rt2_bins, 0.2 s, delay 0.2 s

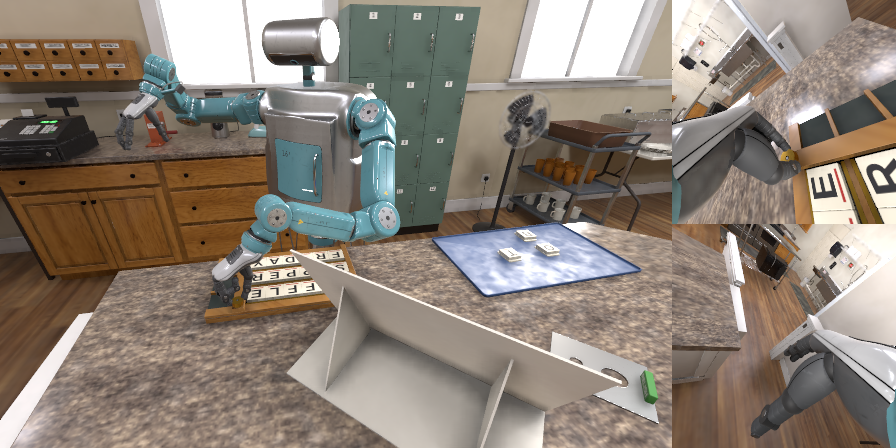R 420 -343 314, 0 0 -100, 100 0 0, 96, tips 15 -12 123, 21 106 124, 4 106 125. L 555 177 57, 1 1 -100, -92 39 0, 9, tips 16 -30 124, 16 -63 125, 7 -44 64. Base. Camera 864 675 542, -72 -51 -48, -57 82 -1

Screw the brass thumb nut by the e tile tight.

0 128 128 128 128 128 128 0 128 128 128 128 128 128 128 128 128 128 128 128 128 129 53 255 128 125 127 128 131 126 128 128 128 128 128 128
